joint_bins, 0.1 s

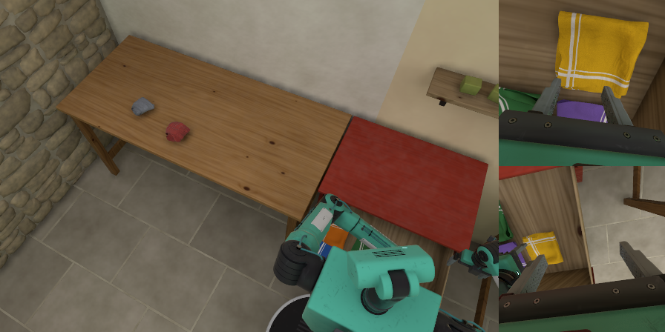R joints 30 61 -35 123 68 -102 46, 453 -345 915, -1 0 -100, 1 -100 0, 108. L joints 58 -1 -106 89 57 -76 9, 370 -135 705, -1 0 -100, -100 -1 1, 60. Torso joints 667. Base. Camera -273 174 2385, 44 27 -85, 47 -88 -4

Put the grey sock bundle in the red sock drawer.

128 128 128 128 128 128 128 250 131 128 131 132 131 124 129 152 128 128 128 128
